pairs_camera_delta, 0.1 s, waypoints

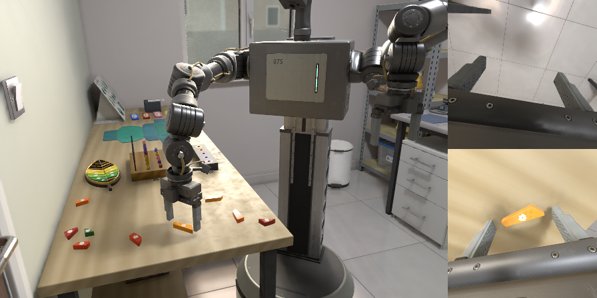R -113 198 922, 3 95 33, 81 17 -57, 90. L 452 -29 887, 3 94 33, 96 -12 25, 110. Base. Camera 515, -3 -94 -33

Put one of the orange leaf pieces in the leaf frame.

R: position x=-1 y=+5 z=+1 rotation rx=+0.0 ry=+0.5 rz=+0.2 | L: position x=+0 y=+1 z=+1 rotation rx=+0.2 ry=+0.1 rz=+0.1 | base forward=+0 left=+0 turn_left=+0.0
